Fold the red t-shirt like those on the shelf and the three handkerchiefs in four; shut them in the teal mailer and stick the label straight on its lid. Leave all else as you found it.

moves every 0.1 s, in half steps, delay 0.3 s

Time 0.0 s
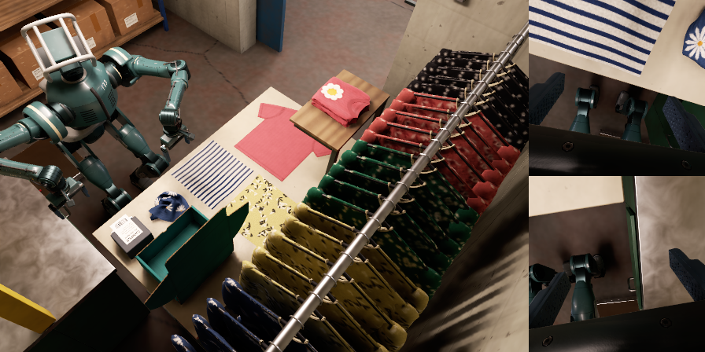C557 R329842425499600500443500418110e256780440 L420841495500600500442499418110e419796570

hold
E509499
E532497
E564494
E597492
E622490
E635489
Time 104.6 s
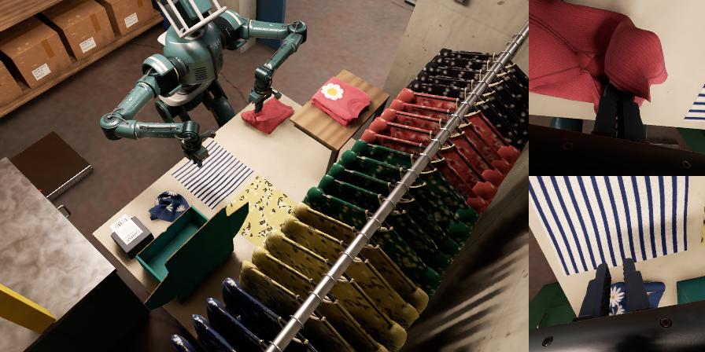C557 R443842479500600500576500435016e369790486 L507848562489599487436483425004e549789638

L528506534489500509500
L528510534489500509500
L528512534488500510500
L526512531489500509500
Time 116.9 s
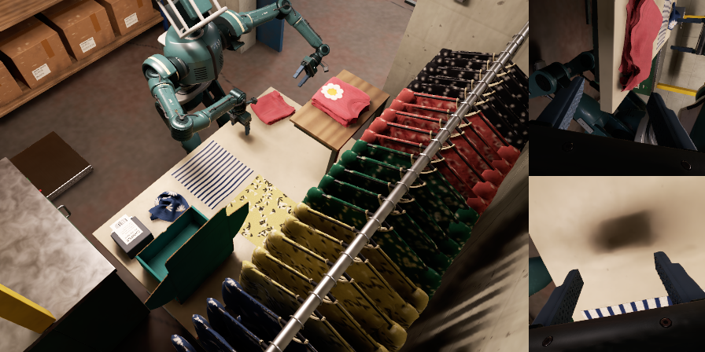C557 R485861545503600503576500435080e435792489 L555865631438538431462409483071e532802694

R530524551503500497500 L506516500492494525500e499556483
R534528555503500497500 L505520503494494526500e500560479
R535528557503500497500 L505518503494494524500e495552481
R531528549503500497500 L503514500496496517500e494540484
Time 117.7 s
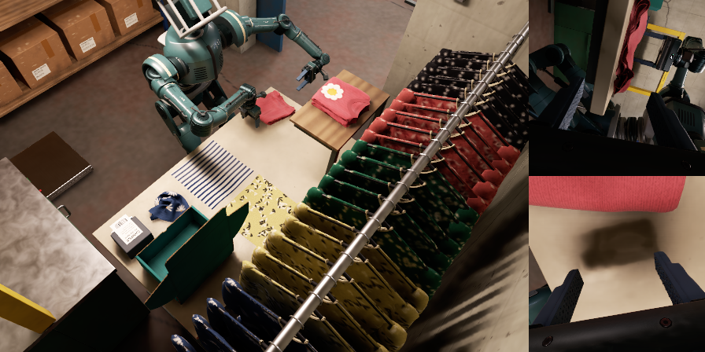C557 R497871565505600506576500435080e453800502 L557872632436515425491401489071e532821688

R521502522 Le496512501
R519500523
R518500521
R518500521
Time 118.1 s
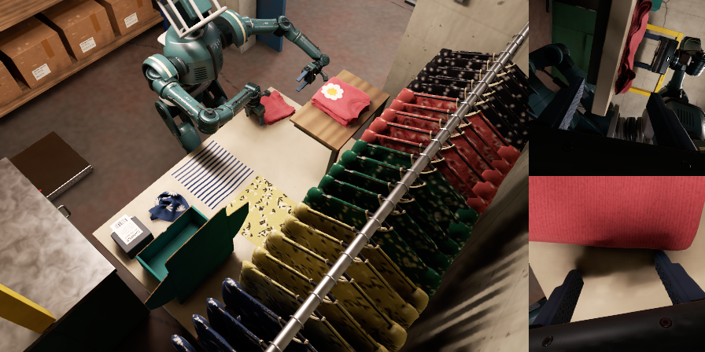C557 R502874571506600506576500435080e458802508 L557873632436515425491401489071e531823688

R519500523 Le496510501
R519500523
R519500523 L500502500
R519500523
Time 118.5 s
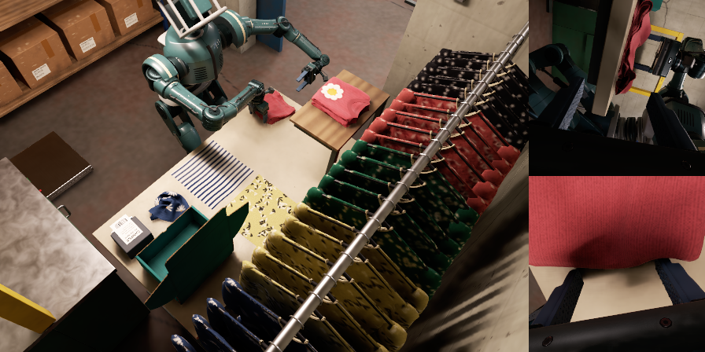C557 R506874575506600506576500435080e461803513 L557873632436515425491401489071e531823688

R518500521
R518500521
R519500523
R519500523
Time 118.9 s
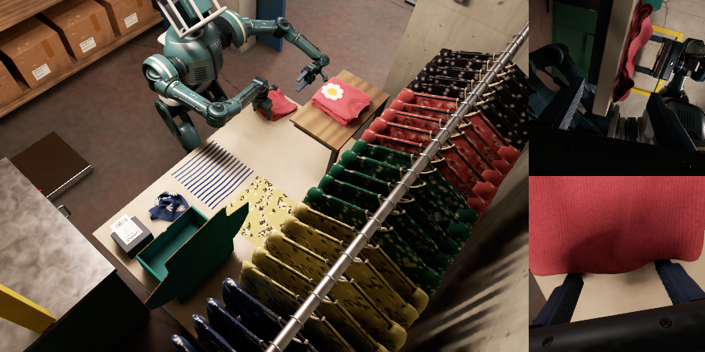C557 R511874580506600506576500436080e465804518 L557873632436515425491401489071e530824688

R518500521
R520500520e512494524 L500502500
R519500523
R515498518500500500500
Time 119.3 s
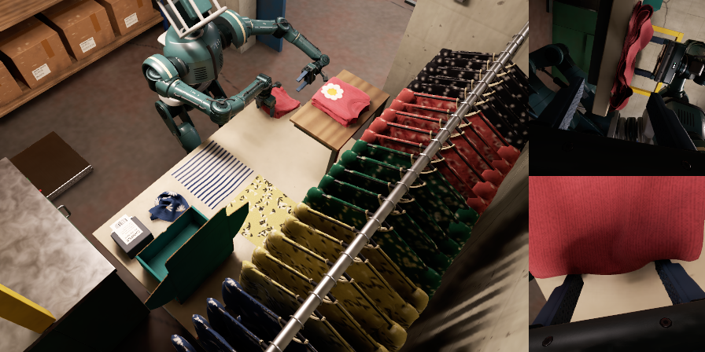C557 R515874585506600506576499436080e468805524 L557873632436515425491401489071e530824688

R508500509
hold
hold
hold
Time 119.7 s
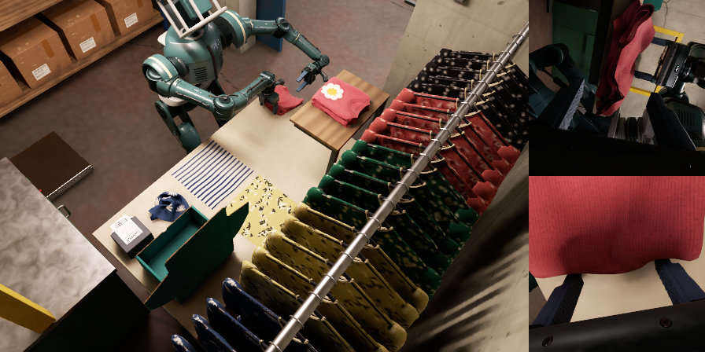C557 R518874589506600506576500435080e470804528 L557873632436515425491401489071e530824688

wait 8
R497498497 L493502485497500503510e493514498
R495498494 L485504470494500505500e489524496
R496500493 L482506466494500505500e489526496
R496500493 L483504467494500505500e489526496
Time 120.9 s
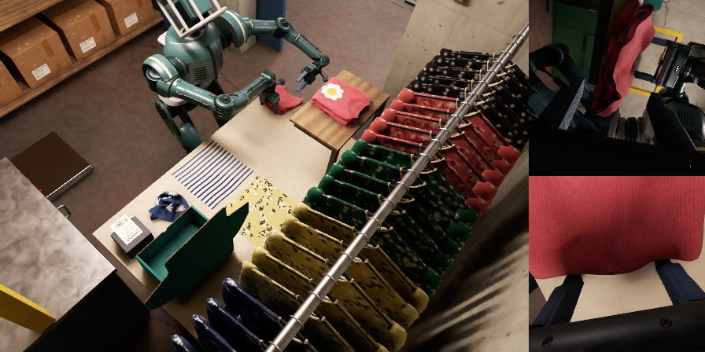C557 R518874589506600506576500435080e470804528 L557873632436514424491401489071e530825688

R495498494 L483504465494500505500e489526493
R495498494 L484504466495500504500e491524492
R495500494501502502500 L484502472497500503500e492516496
R496500495 L483502480498500501500
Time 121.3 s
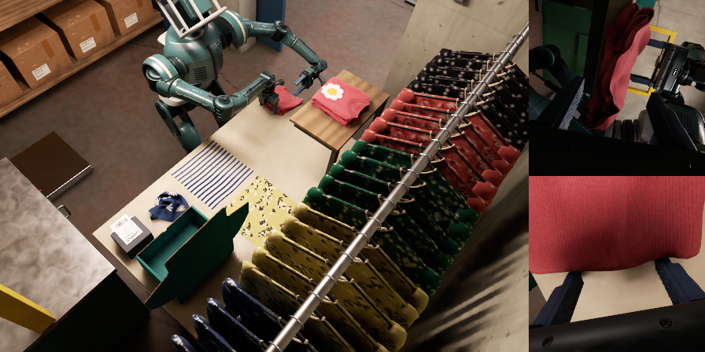C557 R517873588506600506576500435080e469804526 L553874624435508424495400494077e527831687

R497500497500500500500 L485500482
R497500497 L486500483
R497500497 L486500483e490510503
L486500483e490512503
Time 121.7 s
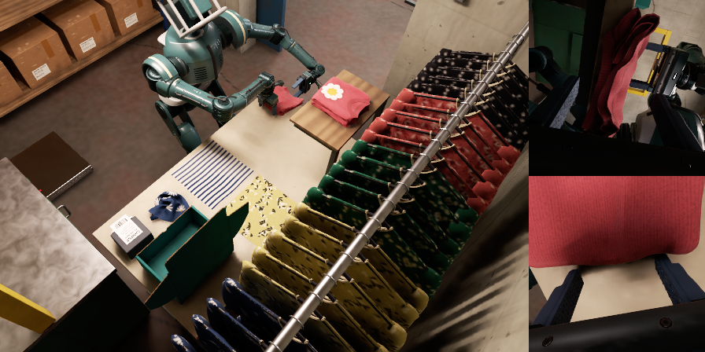C557 R516873587505600507576500435080e468804525 L549875618435505424497400496081e526833687

R499500498 Le494506502
hold
hold
L499500498500500500487
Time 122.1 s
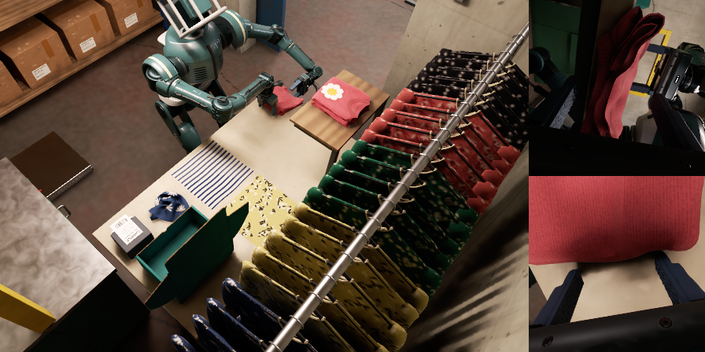C557 R516873586506600507576500435080e468804524 L546875615435505424497400496081e524835688

hold
hold
hold
L501500502500500500487
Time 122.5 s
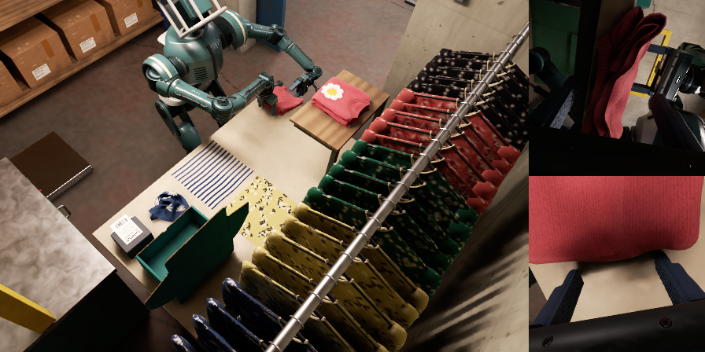C557 R516873586506600507576500435080e468804524 L546875614435505424497400496073e524835688

hold
L500500500
hold
L500500500500500500487
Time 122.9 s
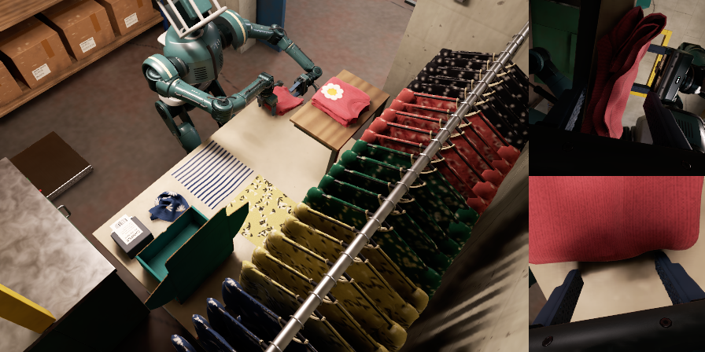C557 R516873586506600507576500435080e468804524 L546875615435505424497400496055e524835688

L501500502
L503500503500500500482
L503500503
L503500503500500500482
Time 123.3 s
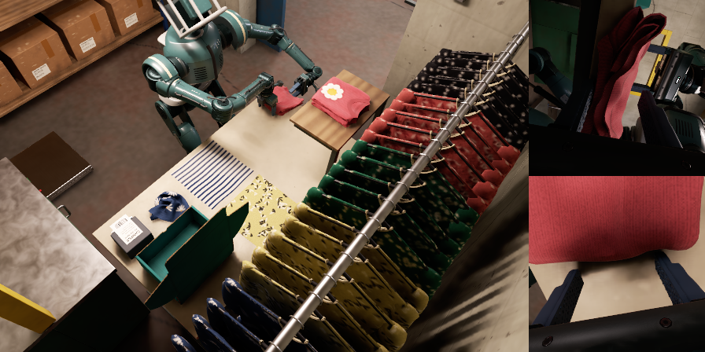C557 R516873586506600507576500435080e468804524 L546875615435505424497400496042e524835688

L504500505
L504500505
hold
hold
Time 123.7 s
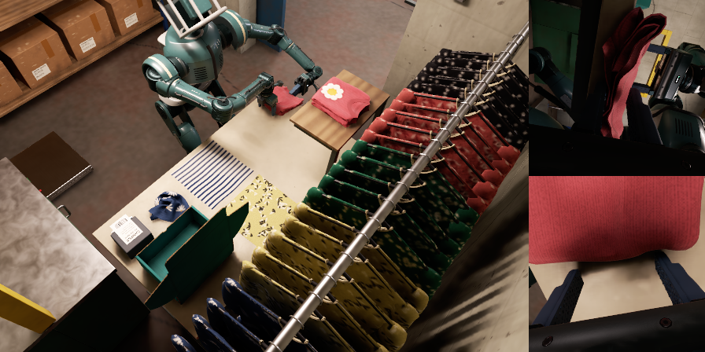C557 R516873586506600507576500435080e468804524 L547875615435505424497400496015e524835687

L500500500500500500493
L500500500500500500493
L500500500500500500495
hold
